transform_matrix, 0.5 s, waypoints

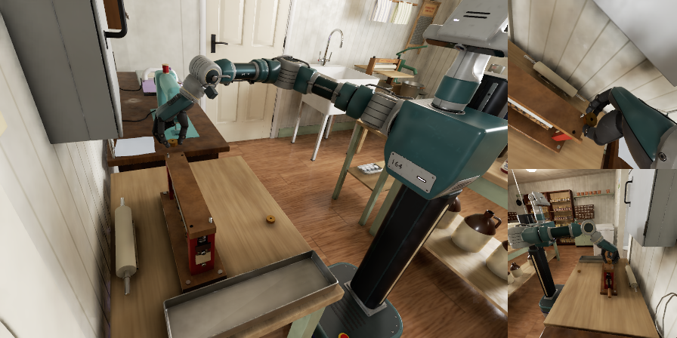R 667 -355 972, 1 0 -100, 100 5 1, 22, tips 16 28 124, 24 64 126, 6 66 125, -10 42 57, -22 41 51. Base. Camera 765 342 1339, -40 -74 -55, -90 42 10
matrix: -0.053 0.999 0.006 0.667 0.999 0.053 0.001 -0.355 0.000 0.006 -1.000 0.972; gripper: 0.022; thumb: 0.016 0.028 0.124; index: 0.024 0.064 0.126; middle: 0.006 0.066 0.125; ring: -0.010 0.042 0.057; little: -0.022 0.041 0.051
base: 0.000 0.000 0.000

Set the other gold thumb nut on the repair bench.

matrix: -0.033 0.999 0.005 0.574 0.999 0.033 0.001 -0.395 0.001 0.005 -1.000 0.935; gripper: 0.007; thumb: 0.017 0.044 0.120; index: 0.022 0.055 0.123; middle: 0.006 0.058 0.122; ring: -0.010 0.043 0.056; little: -0.021 0.041 0.052
